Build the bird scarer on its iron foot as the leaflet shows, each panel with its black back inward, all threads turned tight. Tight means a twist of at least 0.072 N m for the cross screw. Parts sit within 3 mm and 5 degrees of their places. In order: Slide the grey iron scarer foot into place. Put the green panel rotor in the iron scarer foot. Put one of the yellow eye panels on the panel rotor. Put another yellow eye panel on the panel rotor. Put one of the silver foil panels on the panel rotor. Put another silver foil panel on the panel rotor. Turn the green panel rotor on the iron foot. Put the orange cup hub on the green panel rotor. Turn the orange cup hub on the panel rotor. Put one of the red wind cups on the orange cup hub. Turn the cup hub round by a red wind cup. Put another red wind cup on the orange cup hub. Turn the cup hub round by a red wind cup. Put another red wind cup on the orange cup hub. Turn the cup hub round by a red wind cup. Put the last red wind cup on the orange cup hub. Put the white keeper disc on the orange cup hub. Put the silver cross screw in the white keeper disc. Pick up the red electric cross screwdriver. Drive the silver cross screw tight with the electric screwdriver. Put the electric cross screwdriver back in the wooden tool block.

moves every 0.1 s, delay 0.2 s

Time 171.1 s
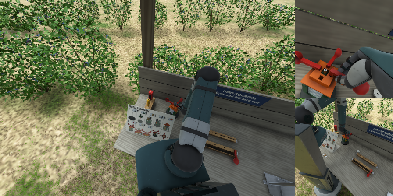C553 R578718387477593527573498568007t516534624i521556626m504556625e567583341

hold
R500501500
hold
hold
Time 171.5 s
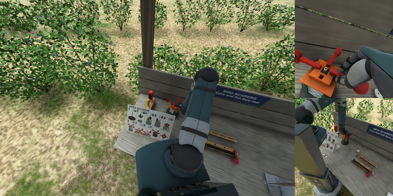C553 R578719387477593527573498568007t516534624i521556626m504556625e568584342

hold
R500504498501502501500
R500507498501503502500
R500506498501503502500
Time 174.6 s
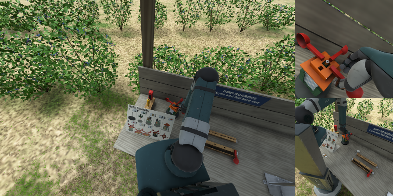C553 R579722386487598513558497582029t515525624i521569625m504568625e567584342

R508500512496493495500
R509500517
R507500520500500500500
R503500521500499500500
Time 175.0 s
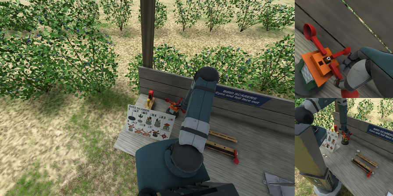C553 R581722387500600501538500592029t515525624i521569625m504568625e567583342

R499500519499495498500
R497500517499491495500
R495500514499486492500
R494501511498482489500
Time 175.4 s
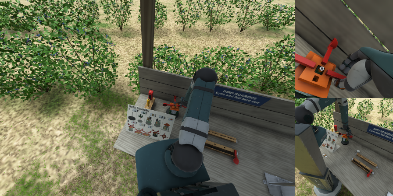C553 R583722397501600499535501594029t515525624i521569625m504568625e566586343

R492501509498479486500
R491501509499478485500
R491501508500479485500
R492501506501482486500
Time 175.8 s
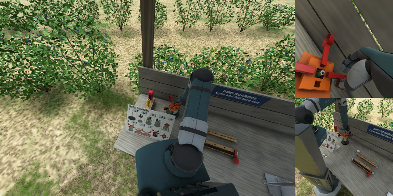C553 R582722401514599498515500599029t515525624i521569625m504568625e563587344

R493500504501485488500
R494500503502488490500
R495501502502491493500
R496501502501494495500
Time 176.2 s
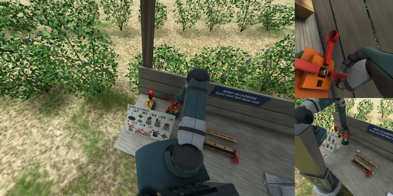C553 R580722404535594505486500599029t515525624i521569625m504568625e560589346

R498500501501496497500
R499500501501498498500
R499500500500499499500
hold
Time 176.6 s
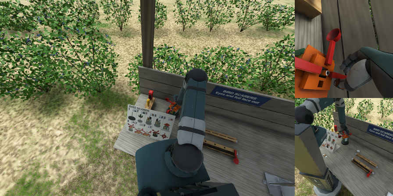C553 R578722406544589512473500596029t515525624i521569625m504568625e559590347

R500500500
hold
Rt500501500i500501500
R502498498t500506499i500498500m500498500
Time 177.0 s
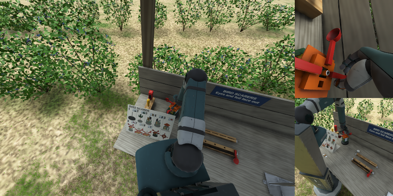C553 R578722406544589513472500596029t515525624i521569625m504568625e559590347

R503494497500501500500t500501500m500499500
R502486497t500506499i500497500m500498500
R501478497t500498500i500500501m500501500
R503474491501503502500m500501500
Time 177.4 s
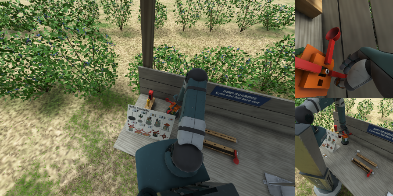C553 R579722405544589512473500596025t515528624i521568625m504567625e559589346

R507474481501507504500i500501500
R518477470502512505500
R529481462503516506500
R538487457504520507500
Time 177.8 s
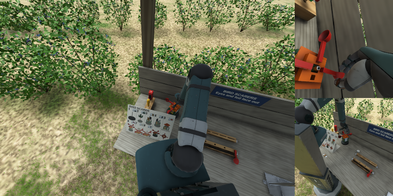C553 R580711401542590511478498598026t515526624i521567626m504568625e560579342

R543493455504522508500
R546498455504523508500
R548501455504523507500
R549505456505523507500
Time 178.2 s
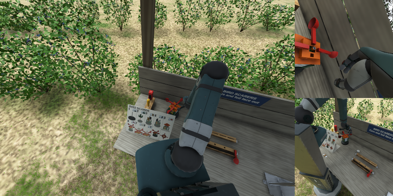C553 R591705386536593507501492600027t515526624i521568625m504568625e569571334

R549507456505524507500
R549509456505524507500
R549511456506524506500
R549513456506524506500
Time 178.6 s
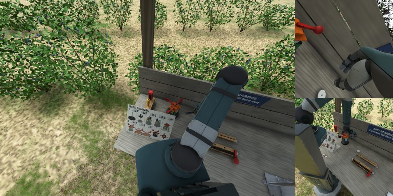C553 R610707368527596503536488593027t515526624i521568625m504568625e583572326

R549514456506524506500
R549516456506524506500
R548517456507524505500
R547519456507524505500
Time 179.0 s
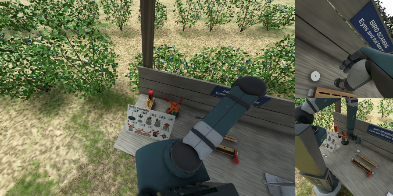C553 R632712348517598504570485570027t515526624i521568625m504568625e596577316

R546520456508523505500
R546521456508523505500
R545522456508523505500
R544524456508522504500
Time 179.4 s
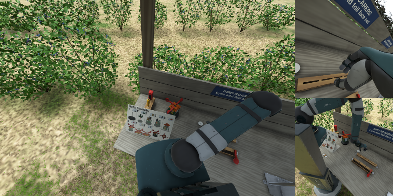C553 R648719332511599509589486544027t515526624i521568625m504568625e608585304

R542525455509522504500
R541526455509522504500
R540527456509522504500
R536528458509520504500
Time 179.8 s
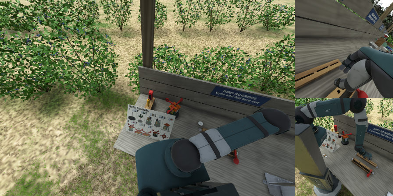C553 R666728315508598518599490511027t515526624i521568625m504568625e617596292

R531526462508518503500
R523522470506514502500
R515517478505510502500
R507509487
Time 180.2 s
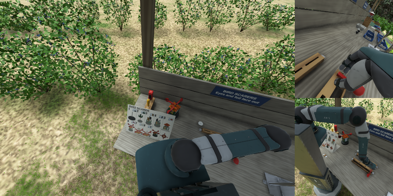C553 R684741297509595530597498476027t515526624i521568625m504568625e621609281

R502503495501502500500
hold
hold
R500509499
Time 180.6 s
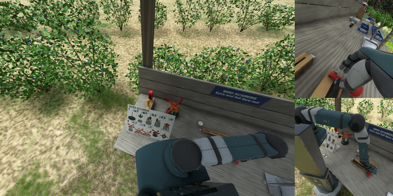C553 R688745291511594533594501467027t515526624i521568625m504568625e622615277

R500518500
R500518500
R500512500
hold
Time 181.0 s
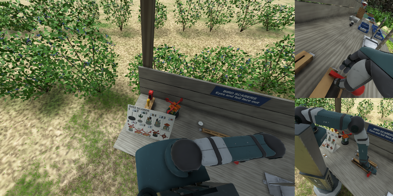C553 R688748291511594533594501467027t515526624i521568625m504568625e622619277

R499502500
hold
R500500500
Rt500504500i500495500m500495500
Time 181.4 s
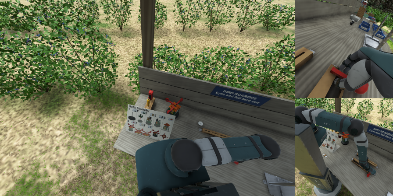C553 R688752291511594533594501467027t515526624i521568625m504568625e622622277

hold
Rt500504500i500495500m500495500
Rt500504500i500495500m500495500
Ri500495500m500495500
Rt500503500i500495500m500495500
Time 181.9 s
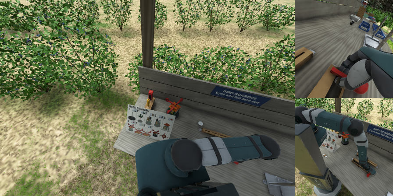C553 R688752291511594533594501467019t515529624i521563625m504564625e622622277

Rt500504500i500495500m500495500
Ri500498500m500494500
Rt500501499i500498499m500499499
Rt500506498i499495498m500499498
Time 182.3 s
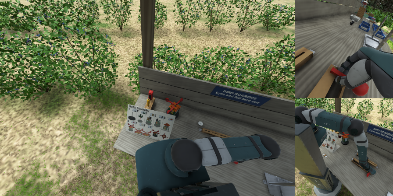C553 R688752291511594533594501467010t515533624i521558626m504557626e622622277

Rt501512496i499492497m500498498
Rt501513496i499491497m500496498
hold
hold
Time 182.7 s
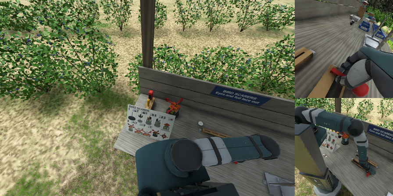C553 R688752291511594533594501467008t515534624i521557625m504557625e622622277

R500493500
R499487500
R497484502500499500500
R494485505
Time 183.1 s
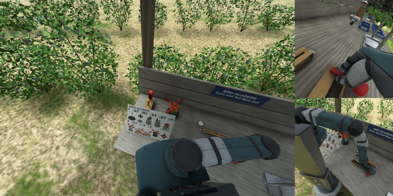C553 R688751291511594533594501467008t515534624i521557625m504556625e622621277

R486485511500497500500
R476483518499495500500
R467479525499493501500
R461477531500493501500
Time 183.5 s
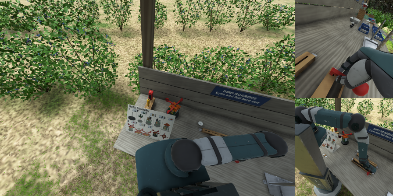C553 R685745293510594533595500469007t515534624i521557625m504556625e622614278

R459477534500492501500
R458477536500491501500
R457478537500490500500
R457479538500490500500
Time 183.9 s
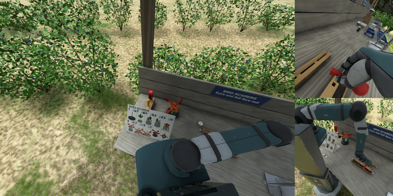C553 R669736305507594533598501479007t515534624i521557625m504556625e619601286

R457480538501489500500
R457481539501489501500
R457482540501488501500
R457484540501488500500
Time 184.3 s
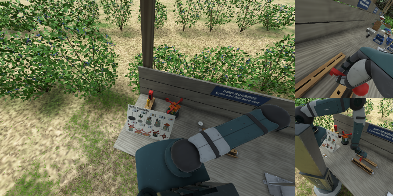C553 R651726319502594534600500493007t515534624i521557625m504556625e614590297

R456485540501487500500
R457486541501487501500
R456488542501487501500
R456490542501486500500
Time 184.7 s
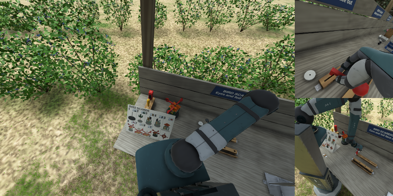C553 R636720333497594535600500508007t515534624i521557625m504556625e605583309

R456491543501485500500
R456492543501485501500t500512497
R456494542500486501500
R456497542500485500500
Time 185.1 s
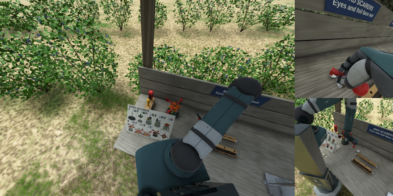C553 R615715352489594534595500531007t515534624i521557625m504556625e593579321

R455499543500485500500
R455501543500485500500
R457503540500486500500
R460505536500488500500
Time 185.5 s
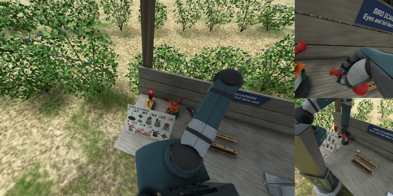C553 R599713367483594531588500548007t515534624i520556625m504557625e580577331

R468506529499490500500
R477506521499493500500
R488504511500496500500
R495501504
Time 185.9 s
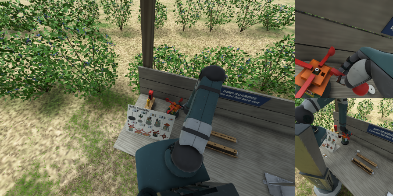C553 R583715383477594526577501564007t515534624i520557625m504557625e569579339

hold
hold
R500501500499499499500
R500502501499497498500
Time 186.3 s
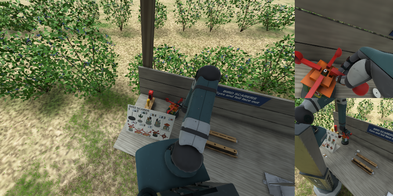C553 R578716387476594524573501568007t515534624i520557625m504557625e567580340

R500502501499497498500
R500502500499498498500
hold
hold
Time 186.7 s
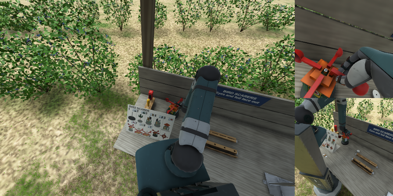C553 R578717387477595523571500570007t515534624i520557625m504557625e567581340

R500500500500500500500
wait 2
R500503500
R500505499
R501506499
R501505500
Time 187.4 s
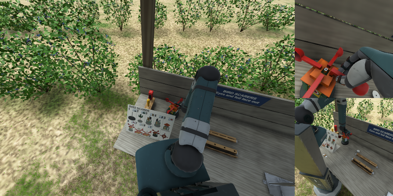C553 R578718387478595522570500571007t515534624i520557625m504557625e567582341

hold
hold
R500500500
hold
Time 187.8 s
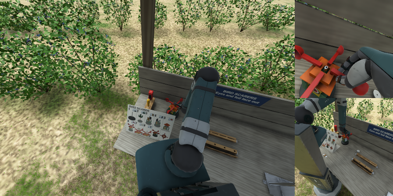C553 R578720387478595522570500571007t515534624i520556625m504557625e567583341

hold
R500502500501501500500
R500505500t501512496m500497499
R500505500500501501500
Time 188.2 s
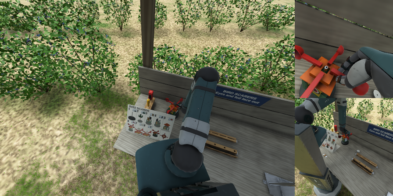C553 R578720387478595522570500571007t515534624i520556625m504557625e567584341

R500504499500501501500
R500502499
hold
hold
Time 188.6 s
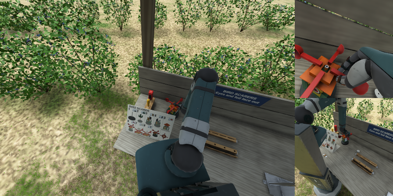C553 R578722387477595523571500570007t514534624i520557625m504557626e568585342

Rt501506498i500496498m500498499
R500500500t500500501i500499500m500499500
Rt500498500i500502500m500502500
Rt500496500i500504500m500505500
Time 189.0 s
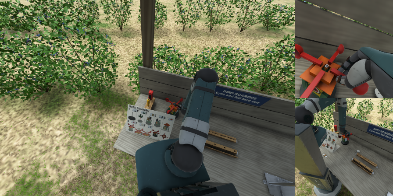C553 R578722387477595523572500570008t514534624i521557625m503557626e568586342

Rt500491499i500512499m500512499
Rt501492500m500510500
Rt501496500i500507500m501506500
hold
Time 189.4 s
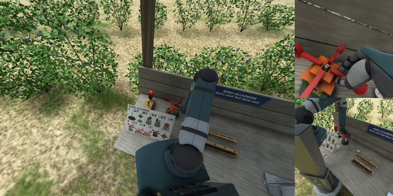C553 R578722387477595523571500570018t514529624i521562625m503563625e568586342

Ri500500501
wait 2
R500500500499498498500
R501500500498495497500
R501499500497493495500
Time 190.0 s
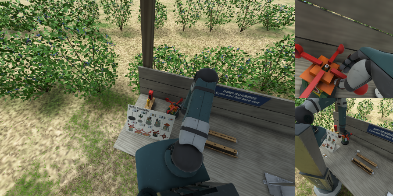C553 R578722387477595523572500570029t515525624i521569626m504569625e568586342

R501499500495490493500
R501499500494487491500
R501499500493485490500
R502500500493484489500
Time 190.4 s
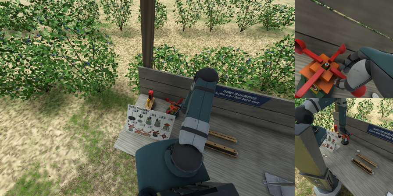C553 R579722387482597517564499577029t515525624i521569626m504569625e567585342

R503500501493484489500
R505500505494488492500
R507499510496492495500
R508500514
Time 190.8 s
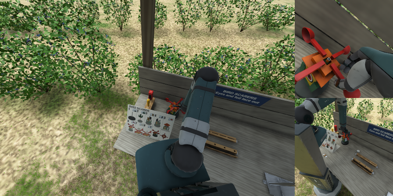C553 R580722386495600504545499590029t515525624i521569626m504569625e567583342

R507501515
R504501512500500500500
R502500507
R499500499
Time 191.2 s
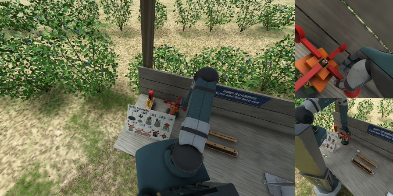C553 R583722390500600500538500592029t515525624i521569626m504569625e567584342

R497500492
R496500488
R495500488
R496499491
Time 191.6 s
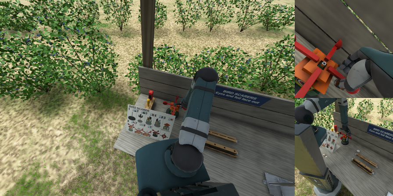C553 R583722391500600500538500593029t515525624i521569626m504569625e567584342

R498500494
R499500497m500499500
hold
hold
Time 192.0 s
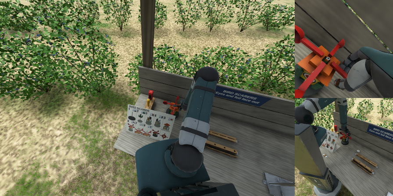C553 R582722388500600500538500593029t515525624i521569626m504569625e567583342

hold
R501499502t500489500i501511500m500512500
R502498505t500483500i501517500m500517500
R503496506
